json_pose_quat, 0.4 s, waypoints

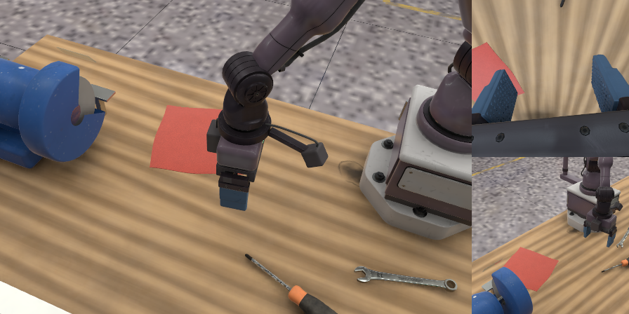R 298 263 191, 0 0 -100, -17 99 0, 85. Camera 169 643 683, 23 -63 -75, -93 -38 3
{"arm": {"position": [0.298, 0.263, 0.191], "rotation": [0.000, -0.083, 0.997, 0.000], "gripper": 0.085}}

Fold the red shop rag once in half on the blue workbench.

{"arm": {"position": [0.346, 0.197, 0.171], "rotation": [-0.001, -0.323, 0.946, 0.001], "gripper": 0.073}}
